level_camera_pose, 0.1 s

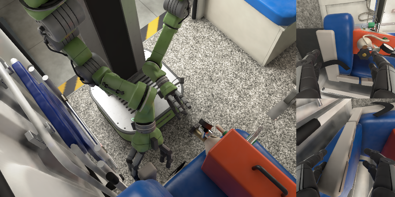R -74 946 179, 3 77 -64, 83 34 45, 93, tips 18 -54 147, 18 54 147, -18 54 147, -18 -59 146. L 50 1224 478, 53 18 -83, 7 -98 -17, 126, tips 19 73 147, 18 -73 146, -18 -74 147, -18 73 147. Camera 1740, -8 91 41, 100 9 0
R482736295503577436583534545093t500500500i500500500m500500500r500500500 L513806369553518417507402483126t500500500i500500500m500500500r500500500

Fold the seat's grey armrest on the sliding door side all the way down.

R487737301508578438577535554093r500506501 L513808371551521417509402481126t500501500i500499500r500501501
